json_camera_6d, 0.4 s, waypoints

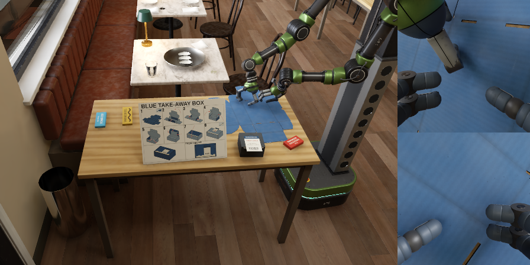R 280 -179 2026, -30 81 51, -77 -52 37, 43, tips 0 -31 129, 12 30 130, -12 30 131. L 381 -188 1957, -64 44 63, 75 18 63, 44, tips 0 31 129, 12 -30 130, -12 -30 130. Base. Camera 1173, 3 -76 -65
{"right": {"position": [0.280, -0.179, 2.026], "rotation": [-0.560, 0.282, -0.779, -0.772, -0.520, 0.367], "gripper": 0.043, "thumb": [0.000, -0.031, 0.129], "index": [0.012, 0.030, 0.130], "middle": [-0.012, 0.030, 0.131]}, "left": {"position": [0.381, -0.188, 1.957], "rotation": [-0.169, -0.879, 0.446, 0.754, 0.177, 0.633], "gripper": 0.044, "thumb": [0.000, 0.031, 0.129], "index": [0.012, -0.030, 0.130], "middle": [-0.012, -0.030, 0.130]}, "base": [0.000, 0.000, 0.000]}

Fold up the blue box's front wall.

{"right": {"position": [0.284, -0.169, 2.038], "rotation": [-0.558, 0.292, -0.777, -0.766, -0.540, 0.348], "gripper": 0.059, "thumb": [0.000, -0.046, 0.135], "index": [0.012, 0.030, 0.131], "middle": [-0.012, 0.030, 0.131]}, "left": {"position": [0.443, -0.211, 1.958], "rotation": [-0.166, -0.881, 0.444, 0.850, 0.100, 0.517], "gripper": 0.044, "thumb": [0.000, 0.030, 0.129], "index": [0.012, -0.030, 0.130], "middle": [-0.012, -0.030, 0.131]}, "base": [0.000, 0.000, 0.000]}
